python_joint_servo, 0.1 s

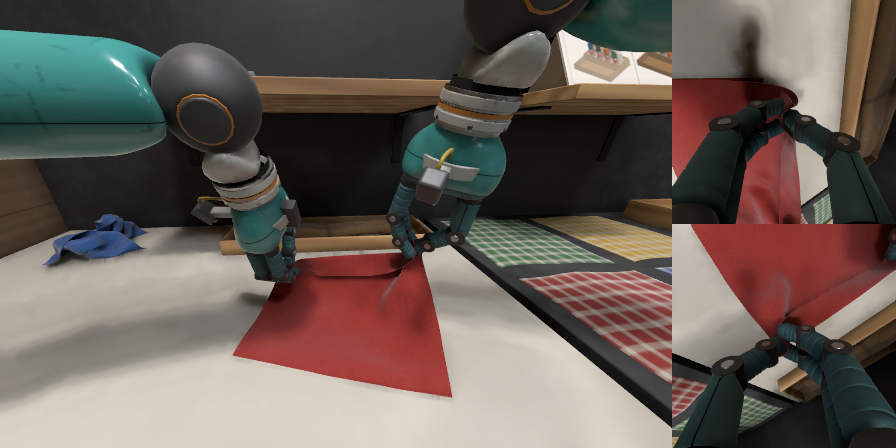R joints 77 58 -64 120 68 -84 25, 452 -134 116, 30 6 -95, 56 80 23, 0, tips 0 -3 145, 12 2 147, -12 4 147. L joints 74 40 -68 107 49 -79 -113, 501 41 61, 43 -12 -89, 86 -23 45, 0, tips 0 8 146, 12 -7 148, -12 -6 147. Torso joints 479. Base. Head -5 22. Camera 200 -8 250, 92 -8 -38, -9 -100 0
right.servo_j([1.340, 1.005, -1.114, 2.095, 1.186, -1.468, 0.429])
right.gripper.move(0.000)
right.move_thumb(0.000, -0.003, 0.145)
right.move_index(0.012, 0.002, 0.147)
right.move_middle(-0.012, 0.004, 0.147)
left.servo_j([1.289, 0.700, -1.181, 1.866, 0.864, -1.384, -1.973])
left.gripper.move(0.000)
left.move_thumb(0.000, 0.008, 0.146)
left.move_index(0.012, -0.007, 0.148)
left.move_middle(-0.012, -0.006, 0.147)
torso.move(0.479)
base.move(0.000, 0.000, 0.000)
head.move(-0.088, 0.386)

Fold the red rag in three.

right.servo_j([1.334, 1.003, -1.117, 2.085, 1.184, -1.462, 0.422])
right.move_thumb(0.000, 0.022, 0.129)
right.move_index(0.012, -0.018, 0.135)
right.move_middle(-0.012, -0.017, 0.135)
left.servo_j([1.289, 0.700, -1.181, 1.866, 0.863, -1.384, -1.972])
left.move_thumb(0.000, -0.020, 0.130)
left.move_index(0.012, 0.016, 0.135)
left.move_middle(-0.012, 0.016, 0.136)
